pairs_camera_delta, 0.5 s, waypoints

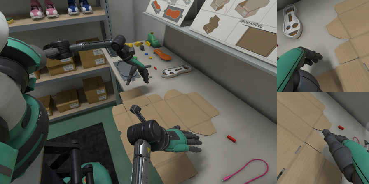R 112 204 510, 5 75 65, 91 -30 28, 28, tips 55 104 74, 26 141 101, 4 154 102, -17 145 97, -40 120 88. L -4 -52 769, -5 94 35, -87 13 -48, 96, tips 15 12 123, 21 -106 124, 4 -106 125, -13 -107 122, -28 -104 102. Base. Camera 1371, -4 -77 -64

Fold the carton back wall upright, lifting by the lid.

R: position x=-39 y=-15 z=+50 rotation rx=+4.5 ry=+3.4 rz=-7.1 grip=+1 thumb thumb_x=+0 thumb_y=+0 thumb_z=+0 index index_x=+1 index_y=+2 index_z=-3 middle middle_x=+0 middle_y=+0 middle_z=+0 ring ring_x=+0 ring_y=+0 ring_z=+0 little little_x=-1 little_y=+2 little_z=-3 | L: position x=+24 y=-18 z=-8 rotation rx=-19.5 ry=-8.2 rz=-5.1 thumb thumb_x=+0 thumb_y=+0 thumb_z=+0 index index_x=+0 index_y=+0 index_z=+0 middle middle_x=+0 middle_y=+0 middle_z=+0 | base forward=+0 left=+0 turn_left=+0.0
